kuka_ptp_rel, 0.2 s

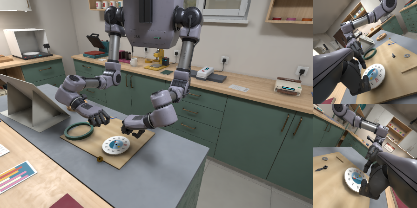R joints 13 -2 94 58 -99 -75, 450 -70 980, -1 38 -93, 0 93 38, 9, tips 16 29 108, 22 64 109, 5 44 74, -11 40 66, -27 38 59. L joints 13 -2 95 58 -99 -75, 449 73 979, 0 -37 -93, 0 93 -37, 9, tips 16 -29 108, 22 -64 109, 5 -44 74, -11 -40 66, -27 -38 59. Torso joints 775. Base. Camera 993 402 1453, -83 -31 -46, -36 93 2

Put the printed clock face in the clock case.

R: PTP_REL {A1 -0.18, A2 -0.05, A3 -2.57, A4 -0.39, A5 1.46, A6 -2.35}
R: GRIP(9.2)
L: PTP_REL {A1 0.02, A2 0.17, A3 -2.89, A4 -0.18, A5 1.55, A6 -2.45}
L: GRIP(9.2)
